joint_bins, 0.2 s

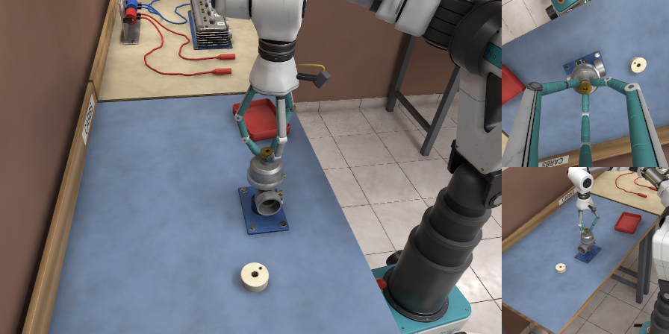R joints 107 38 -91 101 -79 95 -149, 495 -84 167, 0 0 -100, 85 53 0, 25, tips 0 -19 199, 16 10 200, -16 10 200. Torso joints 287. Camera 711 479 647, -23 -72 -66, -96 28 4

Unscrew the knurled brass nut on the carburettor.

131 128 124 128 130 126 206 41 128 127 128 129 129 128 127 129 128 128
